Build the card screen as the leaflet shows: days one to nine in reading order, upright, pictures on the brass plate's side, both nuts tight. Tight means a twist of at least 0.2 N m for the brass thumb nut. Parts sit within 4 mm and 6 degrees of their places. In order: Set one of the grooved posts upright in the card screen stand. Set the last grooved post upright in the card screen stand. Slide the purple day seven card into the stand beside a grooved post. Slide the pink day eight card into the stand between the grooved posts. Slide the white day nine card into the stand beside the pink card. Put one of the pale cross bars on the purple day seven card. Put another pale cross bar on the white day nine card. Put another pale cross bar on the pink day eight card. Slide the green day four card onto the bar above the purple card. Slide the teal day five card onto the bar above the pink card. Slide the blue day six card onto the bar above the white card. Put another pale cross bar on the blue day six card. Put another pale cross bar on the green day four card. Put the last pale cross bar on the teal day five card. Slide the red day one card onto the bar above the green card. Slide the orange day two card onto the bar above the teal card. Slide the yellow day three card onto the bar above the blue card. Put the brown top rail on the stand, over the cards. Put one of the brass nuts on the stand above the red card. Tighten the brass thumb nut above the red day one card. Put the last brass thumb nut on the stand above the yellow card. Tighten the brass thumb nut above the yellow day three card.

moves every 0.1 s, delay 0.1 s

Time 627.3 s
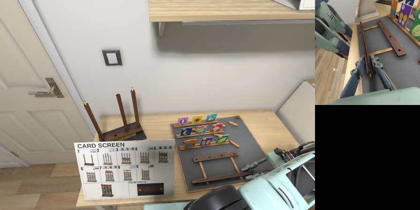C546 R614705323422561488485501599025e614602297

R500500500500500500475
hold
hold
hold
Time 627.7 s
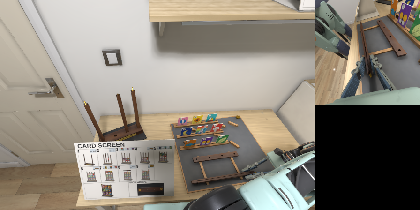C546 R614705323422561488485501599015e615602297

hold
hold
R500487500
R499473502501500499500
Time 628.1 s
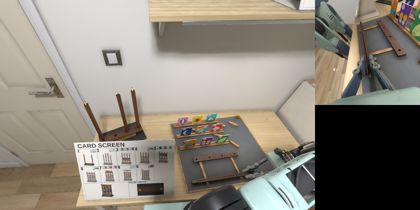C546 R614705323422561488485501599014e615602297

R494463512502500496500e500451497
R487460523504500493500e496443499
R482461531505499492500
R479464536505499492500
